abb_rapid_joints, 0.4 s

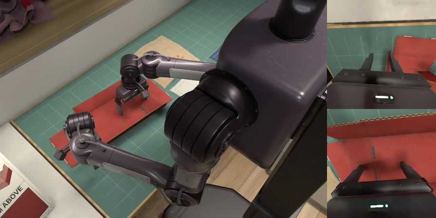R joints 21 -7 -24 64 -20 -85 51, 506 -6 15, 1 0 -100, 11 99 0, 110. L joints 0 -6 21 96 -53 -96 -65, 421 270 42, 1 0 -100, 99 -12 1, 47. Torso joints 820. Base. Camera -75 503 979, 39 -47 -79, -74 -67 3
T_ROB_R: MoveAbsJ [20.8,-7.4,-24.2,64.0,-19.5,-85.0,50.9], vmax, fine, tool0;
T_ROB_R: g_MoveTo 110.0;
T_ROB_L: MoveAbsJ [0.0,-5.6,21.4,96.4,-53.0,-96.3,-65.4], vmax, fine, tool0;
T_ROB_L: g_MoveTo 46.8;
Set_torso [820.1];
Set_base [0.0,0.0,0.0];

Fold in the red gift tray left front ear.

T_ROB_R: MoveAbsJ [20.3,-7.5,-24.0,62.5,-19.4,-83.5,50.9], vmax, fine, tool0;
T_ROB_L: MoveAbsJ [0.2,-5.7,21.6,96.3,-53.0,-96.4,-65.5], vmax, fine, tool0;
T_ROB_L: g_MoveTo 42.4;
Set_torso [819.2];
Set_base [0.0,-0.1,0.0];
